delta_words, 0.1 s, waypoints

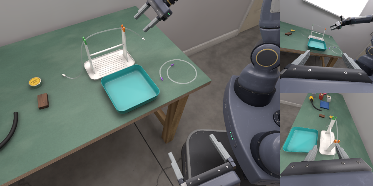R 10 490 723, -72 65 -23, -52 -29 80, 62. L 144 511 188, -28 19 94, 91 -24 32, 110. Camera 726, 0 81 59, 100 0 0

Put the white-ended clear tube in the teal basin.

R left 50 up 10 near 10 tipaway 6 cw 5 tipright 4 close 9 L right 0 tipaway 0
